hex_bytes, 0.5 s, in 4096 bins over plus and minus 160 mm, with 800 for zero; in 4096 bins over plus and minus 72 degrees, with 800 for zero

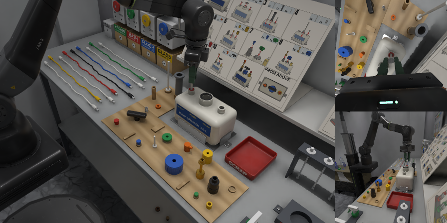R 93 542 826, 0 100 -1, 27 1 96, 18. Base. Camera 1510, 1 65 76, 100 -1 0

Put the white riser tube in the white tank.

7F6803946800800800E5D800800800
